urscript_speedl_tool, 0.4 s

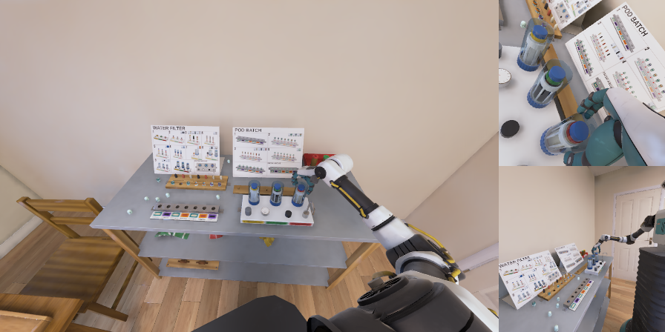R 240 571 526, 1 100 0, -60 1 80, 60, tips 15 9 124, 24 84 125, 6 85 126, -10 40 66, -21 39 59. Base. Head -22 40. Camera 723, 0 64 76, 100 0 0

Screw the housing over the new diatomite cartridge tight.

speedl(in_tool([-0.001, 0.002, 0.001, 0.00, 0.00, -1.61]), a=5)
rq_move(95)
set_thumb([0.000, 0.000, 0.000])
set_index([0.000, 0.000, 0.000])
set_middle([0.000, 0.000, 0.000])
set_ring([0.000, 0.000, 0.000])
set_little([0.000, 0.000, 0.000])
set_base([0.000, 0.000, 0.000])
set_head([0.00, 0.00])
